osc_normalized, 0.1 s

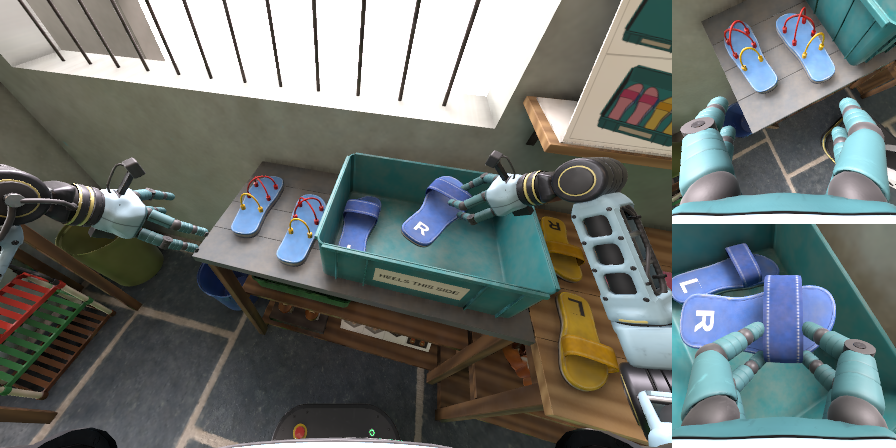R 547 -296 179, 54 39 -75, 72 -67 17, 36, tips 18 -27 130, 19 25 130, -19 26 130, -19 -27 130. L 456 311 214, 48 -39 -79, -68 -73 -5, 112, tips 19 66 131, 19 -66 131, -19 -66 131, -19 66 131. Base. Head 0 50. Camera 130 0 597, 64 0 -77, 0 -100 0

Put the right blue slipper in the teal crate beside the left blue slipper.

[0.052, 0.096, -0.091, -0.044, -0.010, 0.156, 0.62, 0.000, 0.000, 0.000, 0.000, 0.006, 0.005, 0.000, 0.000, 0.000, 0.000, 0.000, 0.000, 0.000, 0.000, 0.000, 0.000, 0.000, 0.000, -1.00, 0.000, 0.000, 0.000, 0.000, 0.000, 0.000, 0.000, 0.000, 0.000, 0.000, 0.000, 0.000, 0.000, 0.000, 0.000, 0.000, 0.000]
